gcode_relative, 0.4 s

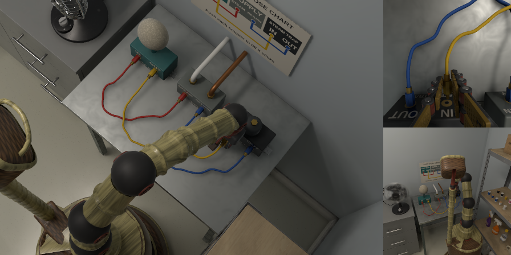R 571 -46 876, -1 0 -100, -12 99 0, 17. Camera 88 -275 2681, 23 18 -96, 73 -69 5

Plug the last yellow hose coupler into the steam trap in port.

G91 G1 X3.1 Y-0.9 Z-1.5 A0.0 B0.0 C0.2 S0.5
